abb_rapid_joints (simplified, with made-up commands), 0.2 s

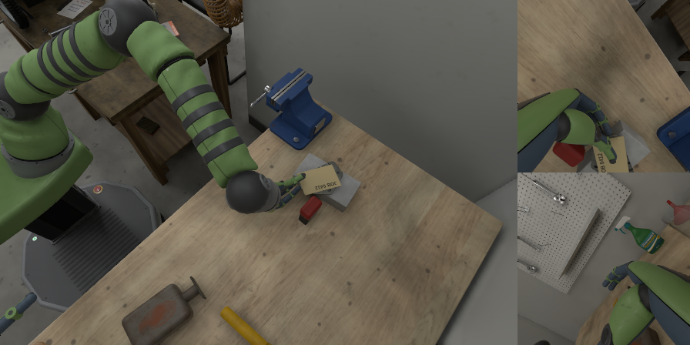R joints -11 26 2 134 -24 -59 81, 601 19 224, 31 95 -2, 95 -31 -2, 118, tips 15 -28 141, 23 110 144, 6 110 144. L joints 33 44 34 80 103 -72 106, 683 566 69, 13 90 -42, 6 41 91, 23, tips 15 -22 147, 23 -60 144, 6 -60 144. Torso joints 453. Camera 839 259 748, -32 34 -88, 73 68 0
T_ROB_R: MoveAbsJ [-10.7,26.1,1.7,133.8,-23.7,-58.5,81.1], v10, fine, tool0;
T_ROB_R: g_MoveTo 118.1;
T_ROB_R: Set_thumb [15.1,-27.7,140.8];
T_ROB_R: Set_index [23.2,110.2,143.8];
T_ROB_R: Set_middle [6.2,110.4,143.8];
T_ROB_L: MoveAbsJ [32.9,44.0,33.8,80.0,102.9,-72.4,106.4], v10, fine, tool0;
T_ROB_L: g_MoveTo 22.6;
T_ROB_L: Set_thumb [14.7,-22.3,146.8];
T_ROB_L: Set_index [22.9,-60.0,143.8];
T_ROB_L: Set_middle [5.6,-59.8,143.9];
Set_torso [453.0];

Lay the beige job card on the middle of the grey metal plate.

T_ROB_L: MoveAbsJ [32.8,40.9,35.2,83.1,105.1,-73.5,106.5], v150, fine, tool0;
T_ROB_L: g_MoveTo 49.2;
T_ROB_L: Set_thumb [14.7,-6.4,145.8];
T_ROB_L: Set_index [22.9,-75.3,143.8];
T_ROB_L: Set_middle [5.6,-75.2,143.9];
